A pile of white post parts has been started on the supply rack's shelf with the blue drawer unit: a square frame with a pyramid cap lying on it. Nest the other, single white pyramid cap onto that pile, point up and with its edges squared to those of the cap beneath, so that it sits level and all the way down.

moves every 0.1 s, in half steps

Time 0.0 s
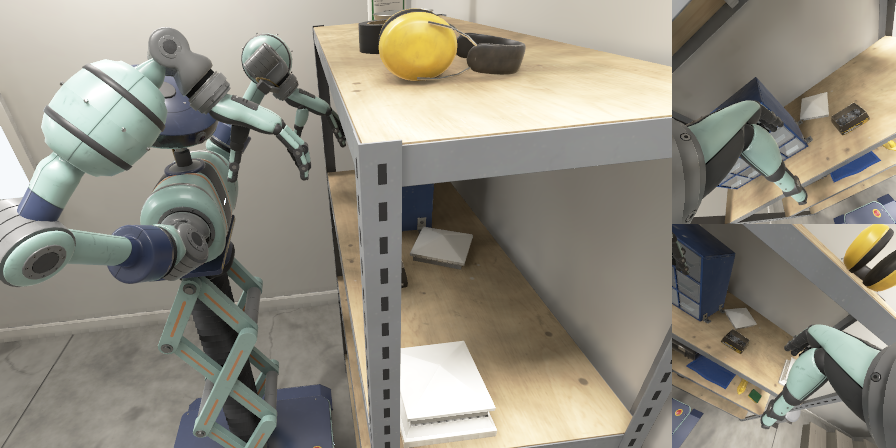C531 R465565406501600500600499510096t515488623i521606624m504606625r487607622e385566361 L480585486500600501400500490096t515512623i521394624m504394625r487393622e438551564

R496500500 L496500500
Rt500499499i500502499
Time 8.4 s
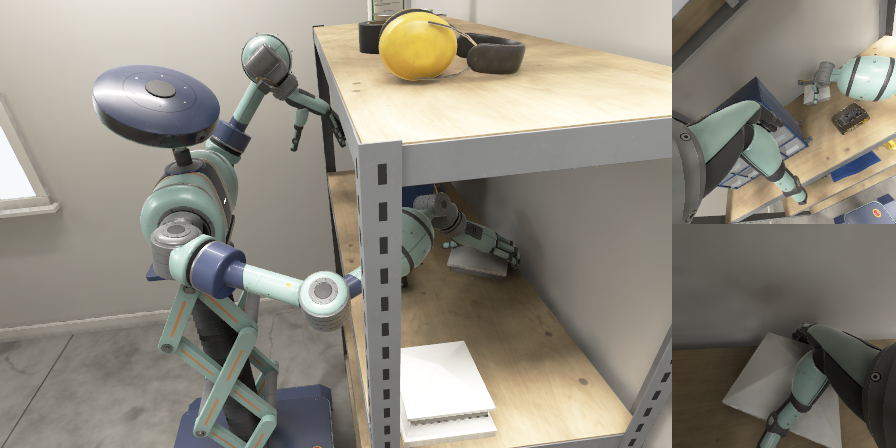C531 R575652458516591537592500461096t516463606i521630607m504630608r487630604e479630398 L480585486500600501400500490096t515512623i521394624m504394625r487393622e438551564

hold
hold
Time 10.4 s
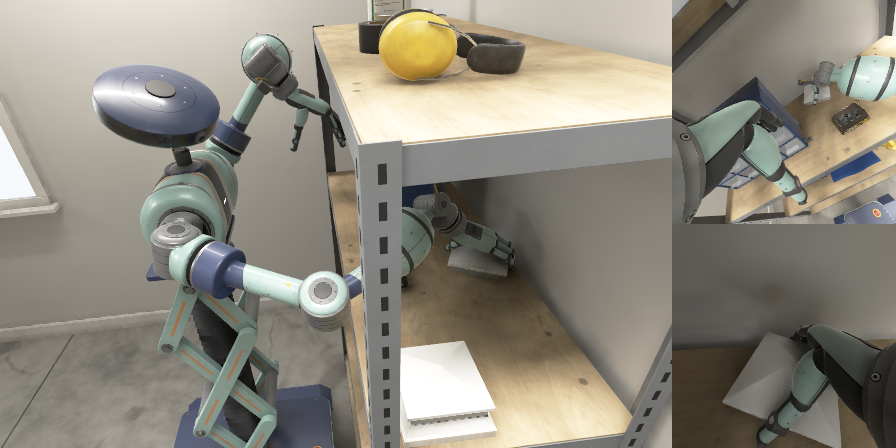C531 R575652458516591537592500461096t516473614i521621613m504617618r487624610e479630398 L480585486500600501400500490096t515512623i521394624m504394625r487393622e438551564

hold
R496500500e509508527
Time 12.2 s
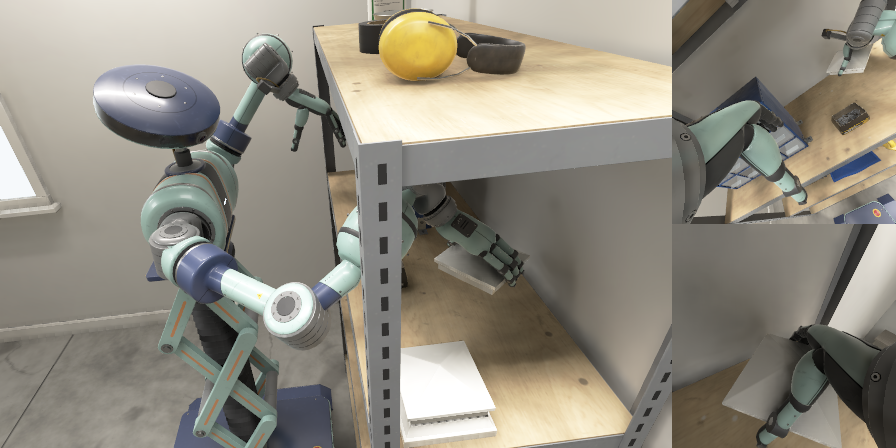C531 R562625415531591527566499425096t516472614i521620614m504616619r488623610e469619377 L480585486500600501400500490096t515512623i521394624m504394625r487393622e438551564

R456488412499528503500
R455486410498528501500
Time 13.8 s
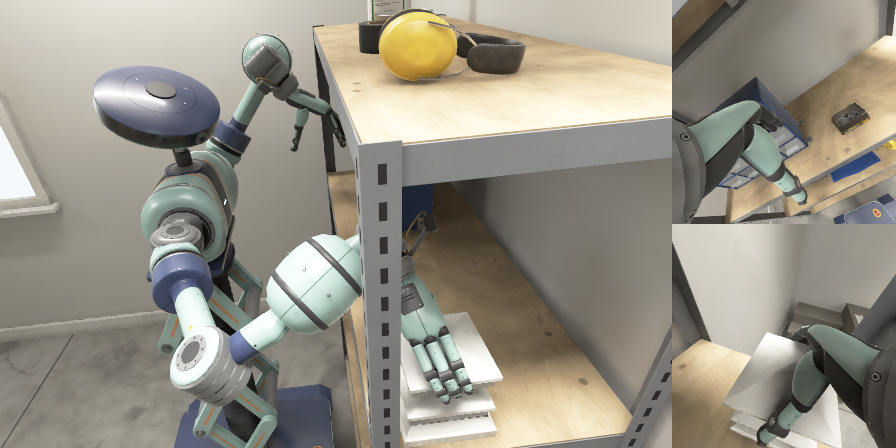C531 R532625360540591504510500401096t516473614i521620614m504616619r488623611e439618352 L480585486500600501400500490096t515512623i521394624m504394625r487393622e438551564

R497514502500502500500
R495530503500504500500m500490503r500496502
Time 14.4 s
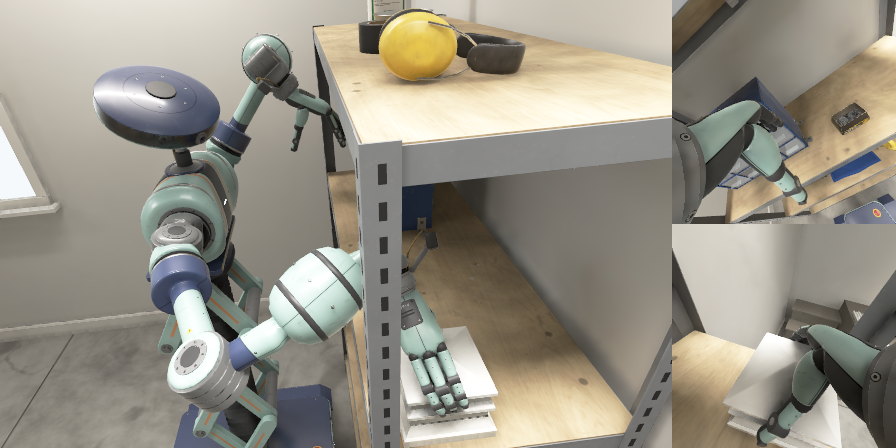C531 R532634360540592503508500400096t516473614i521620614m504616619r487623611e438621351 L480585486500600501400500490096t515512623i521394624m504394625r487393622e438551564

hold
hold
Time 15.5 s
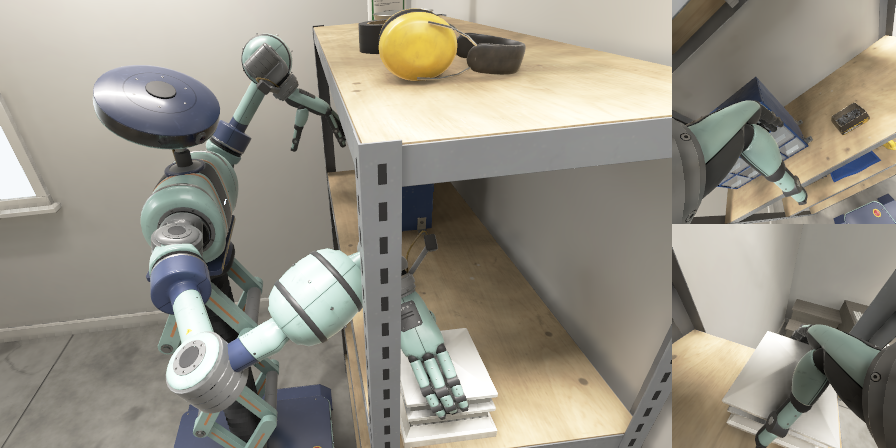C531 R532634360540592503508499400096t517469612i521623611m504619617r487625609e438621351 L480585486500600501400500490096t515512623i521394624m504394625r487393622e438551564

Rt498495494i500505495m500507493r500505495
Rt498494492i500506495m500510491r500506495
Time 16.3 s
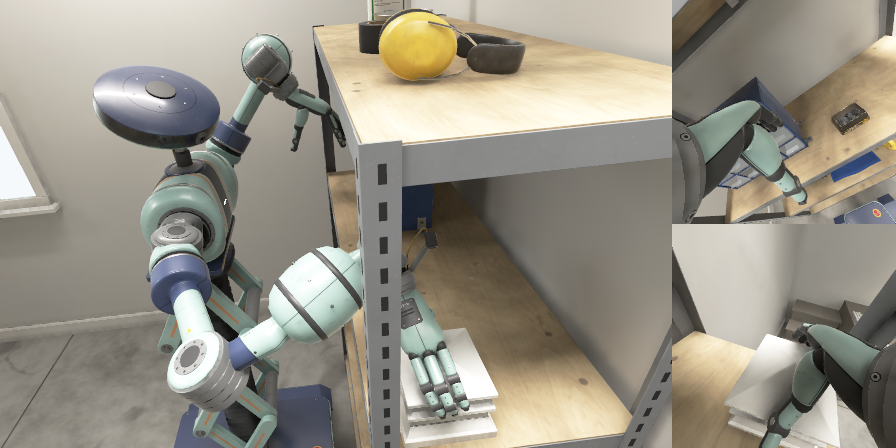C531 R532632360539592503508500400096t514463605i521629607m504631608r487630604e438620351 L480585486500600501400500490096t515512623i521394624m504394625r487393622e438551564

R510436494t501501501
R522426486
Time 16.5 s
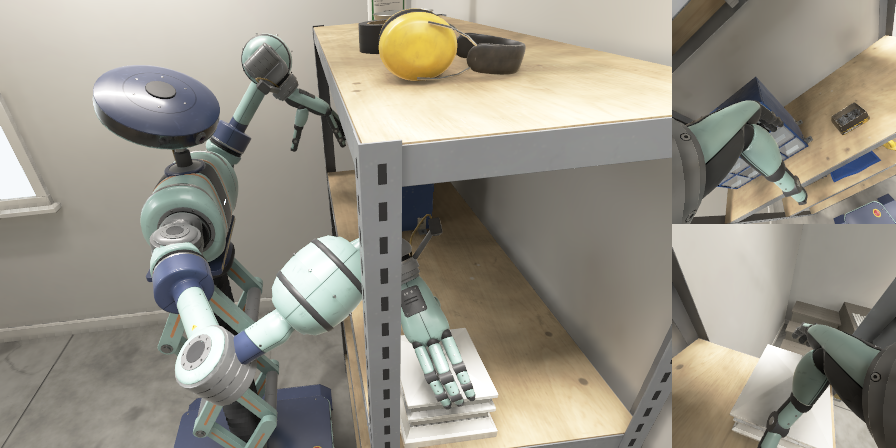C531 R534625359540592503508500400096t515463605i521629607m504631608r487630604e441619353 L480585486500600501400500490096t515512623i521394624m504394625r487393622e438551564

R534438479
R545454475e557476540
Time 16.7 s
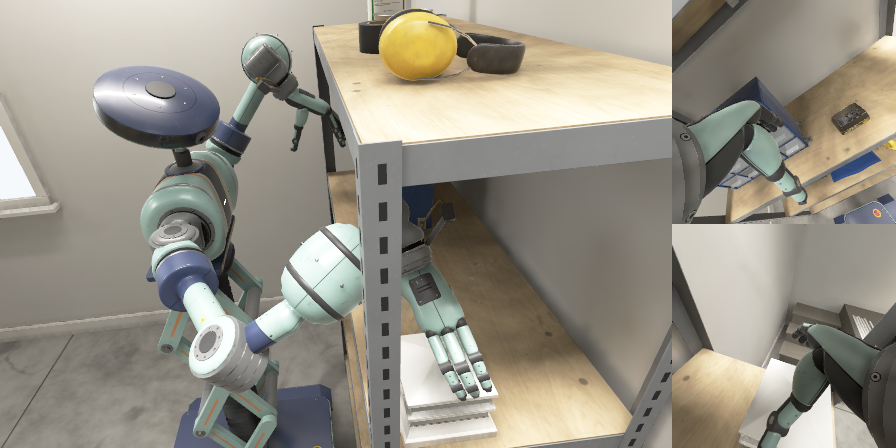C531 R537620358539592503508500400096t515464605i521629607m504631608r487630604e446617356 L480585486500600501400500490096t515512623i521394624m504394625r487393622e438551564

R549470473e556476541
R548478471e554478542
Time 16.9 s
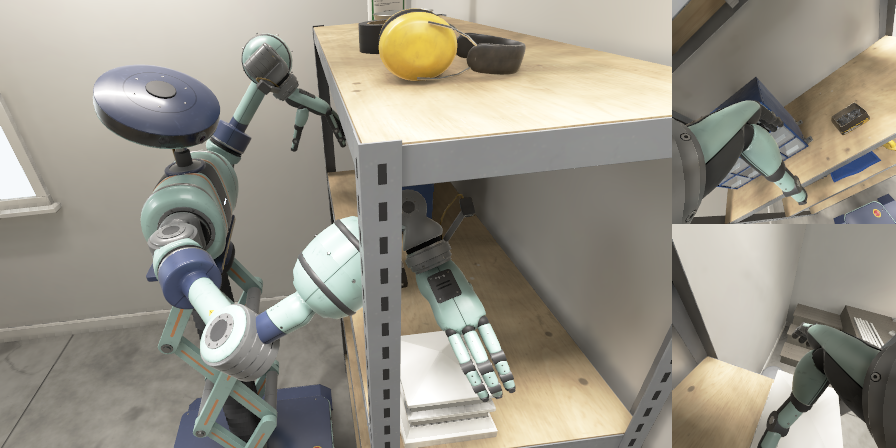C531 R544616354539592503508500400096t515464606i521629607m504631608r487630604e450614358 L480585486500600501400500490096t515512623i521394624m504394625r487393622e438551564

R546488472
R546490472
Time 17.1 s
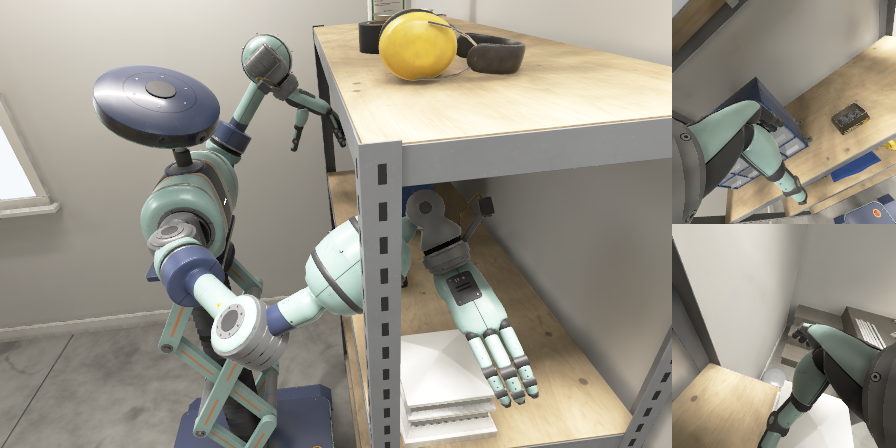C531 R550615351539592503508500400096t515464606i521629607m504631608r487630604e453612361 L480585486500600501400500490096t515512623i521394624m504394625r487393622e438551564

R544496473
R539500476
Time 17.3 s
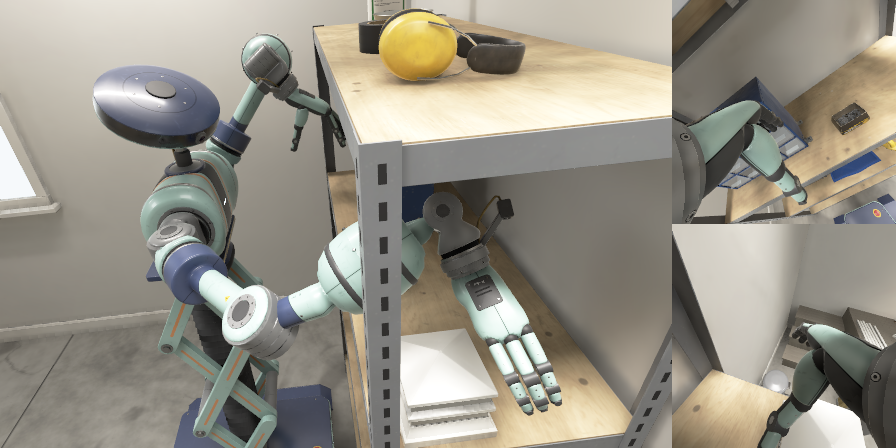C531 R555614348539592503508500400096t515464606i521629607m504631608r487630604e457610365 L480585486500600501400500490096t515512623i521394624m504394625r487393622e438551564

R531500481
R519500489
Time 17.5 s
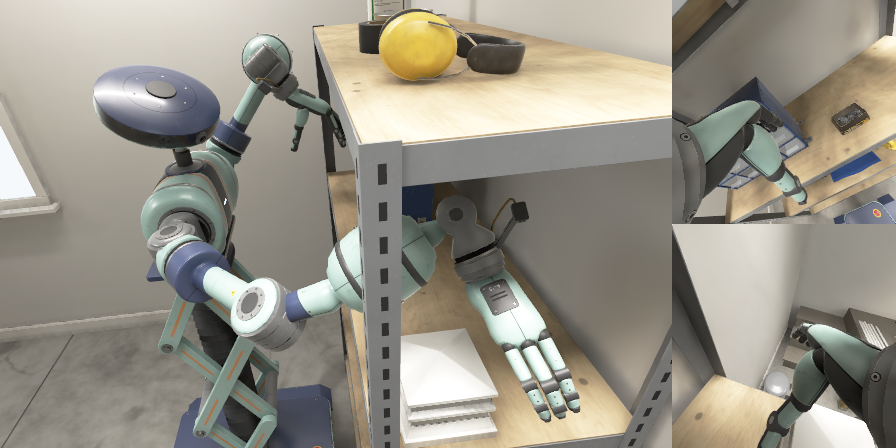C531 R558615346539592503508500400096t515464606i521629607m504631608r487630604e460609368 L480585486500600501400500490096t515512623i521394624m504394625r487393622e438551564

R507500496
hold
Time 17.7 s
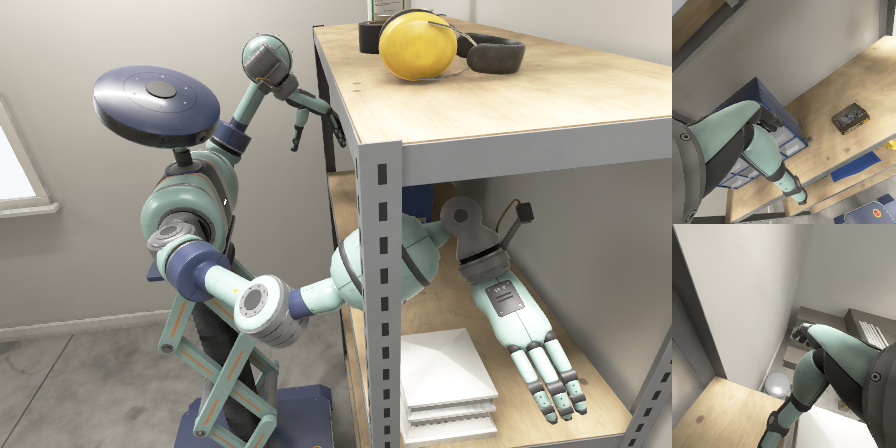C531 R559615346539592503508500400096t515464606i521629607m504631608r487630604e461608369 L480585486500600501400500490096t515512623i521394624m504394625r487393622e438551564

hold
hold
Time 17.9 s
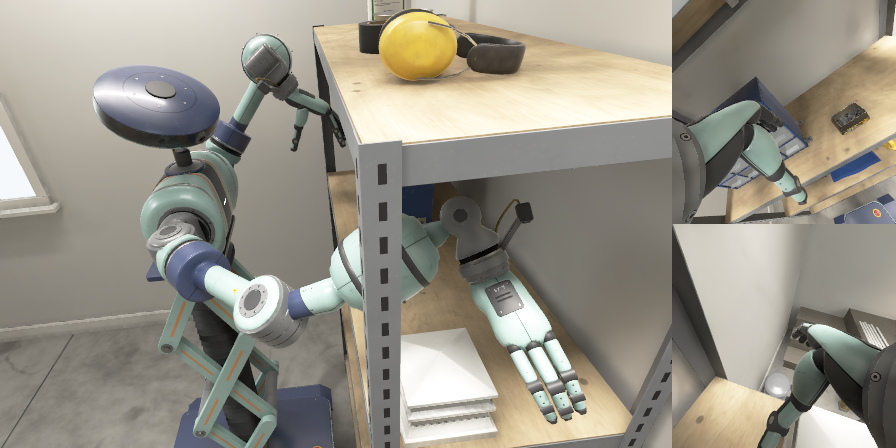C531 R559615346539592503508500400096t515464606i521629607m504631608r487630604e461608369 L480585486500600501400500490096t515512623i521394624m504394625r487393622e438551564

hold
R496498500
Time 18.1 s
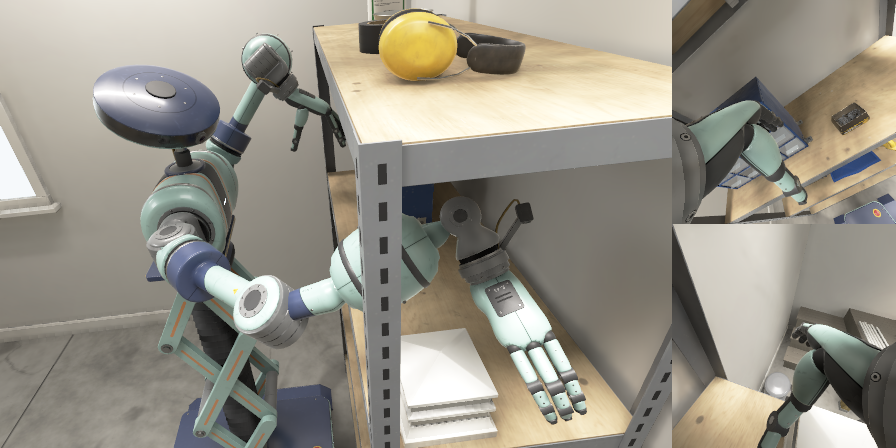C531 R559615346539592503508500400096t515464606i521629607m504631608r487630604e461608369 L480585486500600501400500490096t515512623i521394624m504394625r487393622e438551564

hold
hold
hold
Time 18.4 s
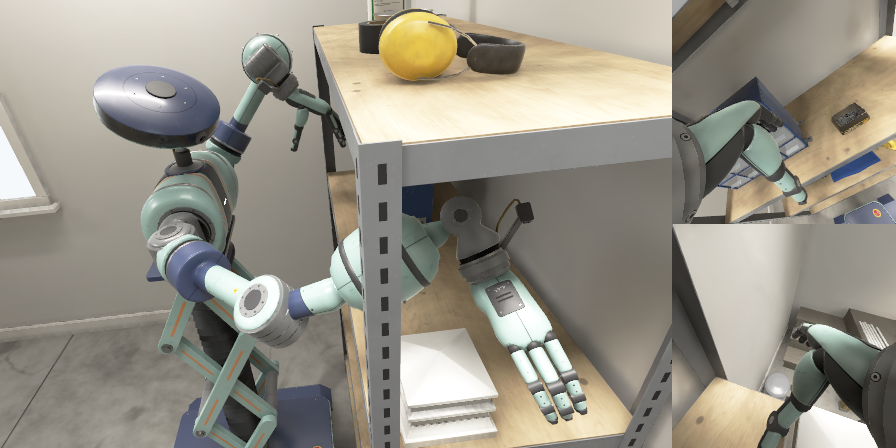C531 R559614345539592503508500400096t515464606i521629607m504631608r487630604e461608369 L480585486500600501400500490096t515512623i521394624m504394625r487393622e438551564

hold
hold
hold
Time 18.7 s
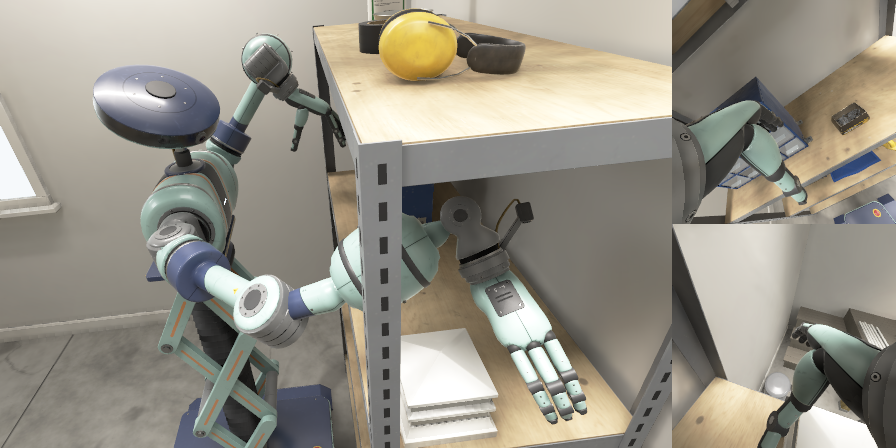C531 R559614345539592503508500400096t515464606i521629607m504631608r487630604e461608369 L480585486500600501400500490096t515512623i521394624m504394625r487393622e438551564

hold
hold
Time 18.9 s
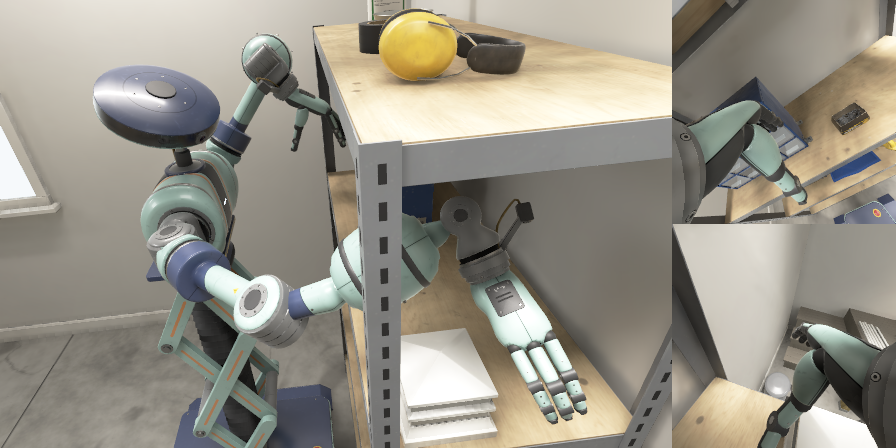C531 R559614345539592503508500400096t515464606i521629607m504631608r487630604e461608369 L480585486500600501400500490096t515512623i521394624m504394625r487393622e438551564

hold
hold
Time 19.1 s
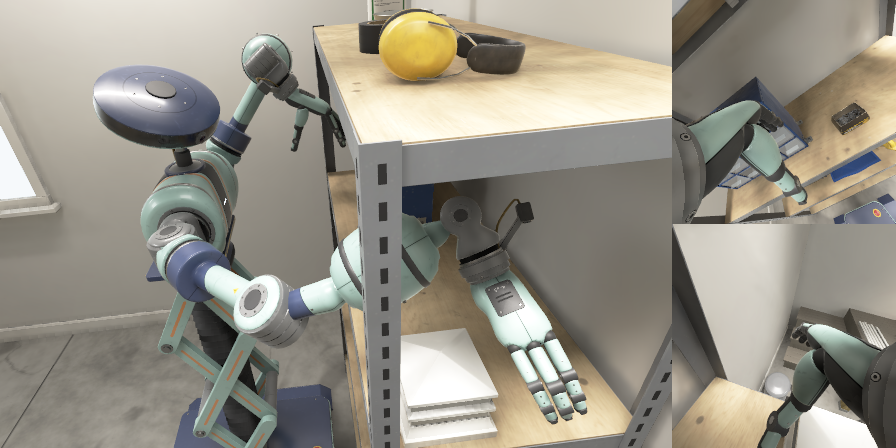C531 R559614345539592503508500400096t515464606i521629607m504631608r487630604e461608369 L480585486500600501400500490096t515512623i521394624m504394625r487393622e438551564

hold
hold
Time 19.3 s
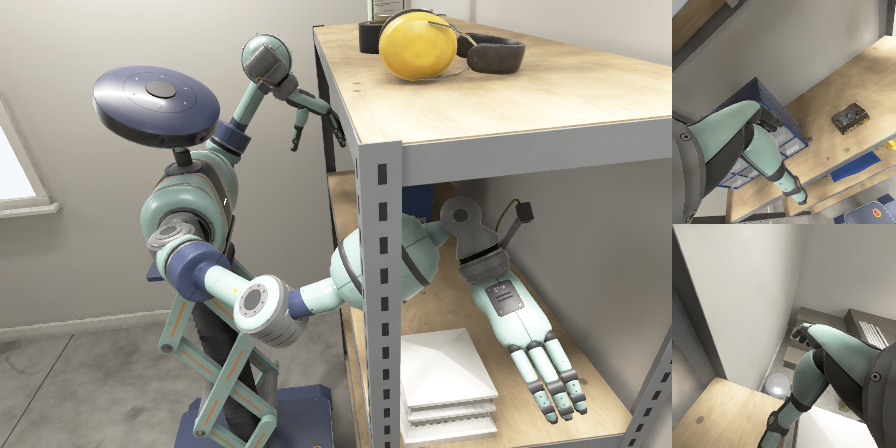C531 R559614345539592503508500400096t515464606i521629607m504631608r487630604e461608369 L480585486500600501400500490096t515512623i521394624m504394625r487393622e438551564

done
